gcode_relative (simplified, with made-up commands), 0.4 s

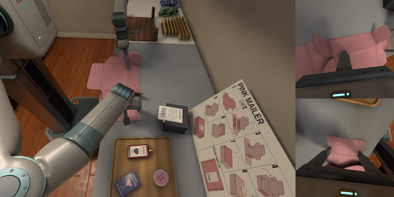R 460 -225 18, -1 34 -94, -100 -2 0, 111. L 460 73 46, 13 -34 -93, -4 -94 34, 0. Base. Camera 511 -610 660, 8 58 -81, 100 -5 6

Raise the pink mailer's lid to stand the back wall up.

G4 P0
